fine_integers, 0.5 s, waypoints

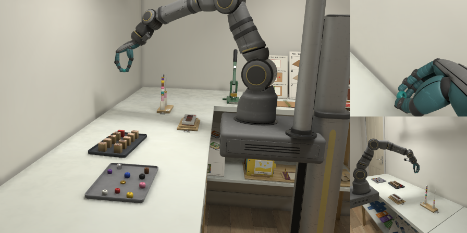R 559 -142 1018, 0 0 -100, 100 2 0, 9, tips 13 27 105, 20 50 106, 6 48 105. Base. Camera 182 1262 1174, 12 -97 -23, -99 -13 3
55900,-14219,101836,22000,22388,37,919,1298,2721,10462,2038,4967,10609,562,4833,10535,0,0,0

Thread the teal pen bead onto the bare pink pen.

51907,-28675,101778,23972,20238,22,0,1268,2966,10430,1977,4693,10530,555,4785,10528,29,-42,3
